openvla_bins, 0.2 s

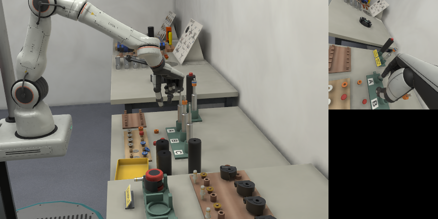R 5 -36 1616, 3 94 35, 56 -30 77, 23, tips 21 36 176, 21 98 178, 9 62 103, -14 57 91, -30 56 84. Base. Camera 701, -3 -94 -35

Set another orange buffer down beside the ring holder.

112 153 151 128 128 128 43 128 128 128 128 128 128 128 128 129 128 128 129 128 128 128 128 128 128
